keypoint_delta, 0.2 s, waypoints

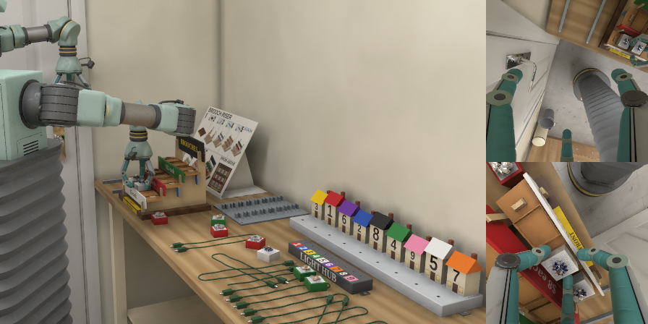R -347 588 2056, -3 100 -1, -82 -1 57, 50, tips 0 -37 146, 23 13 144, -30 19 146. L -603 327 2217, 0 100 0, 97 0 -24, 142, tips 0 82 147, 71 -41 147, -71 -41 147. Base. Camera 666, 0 24 97, 100 -1 0

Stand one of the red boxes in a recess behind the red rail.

R500483499509499494491499507t500498500i510506502m496501500 L500500500499499500499500500 B500500500
